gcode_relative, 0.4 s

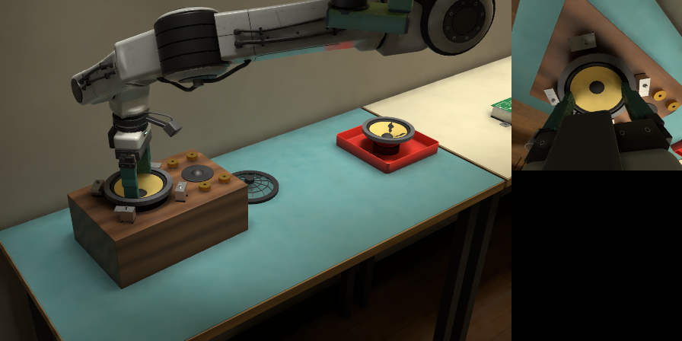R 879 -31 961, 0 0 -100, 19 -98 0, 87. Base. Camera 329 967 1650, 25 -82 -51, -96 -29 0

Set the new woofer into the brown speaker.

G91 G1 X-0.2 Y-0.5 Z-20.2 A0.0 B0.0 C0.0 S93.8
